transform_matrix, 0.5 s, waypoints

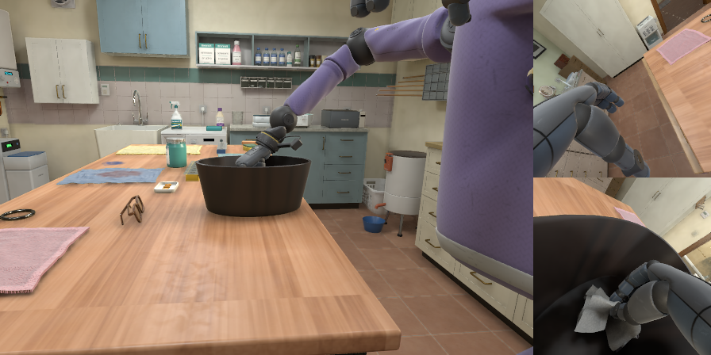R 364 -573 48, 1 -2 -100, 100 8 1, 0, tips 17 31 107, 26 45 108, 7 45 108. L 411 -50 355, 0 0 -100, -100 0 0, 83, tips 17 11 104, 26 -92 107, 7 -92 107. Camera 647 181 274, -39 -89 -23, -92 40 2
right matrix: -0.078 0.997 0.010 0.364 0.997 0.078 -0.015 -0.573 -0.016 0.009 -1.000 0.048; gripper: 0.000; thumb: 0.017 0.031 0.107; index: 0.026 0.045 0.108; middle: 0.007 0.045 0.108
left matrix: 0.001 -1.000 -0.003 0.411 -1.000 -0.001 0.002 -0.050 -0.002 0.003 -1.000 0.355; gripper: 0.083; thumb: 0.017 0.011 0.104; index: 0.026 -0.092 0.107; middle: 0.007 -0.092 0.107

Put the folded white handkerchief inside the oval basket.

right matrix: -0.028 1.000 0.011 0.368 1.000 0.028 -0.012 -0.573 -0.012 0.011 -1.000 0.043; thumb: 0.021 0.066 0.090; index: 0.026 0.022 0.094; middle: 0.007 0.032 0.100
left matrix: 0.001 -1.000 -0.002 0.410 -1.000 -0.001 0.001 -0.050 -0.001 0.002 -1.000 0.355
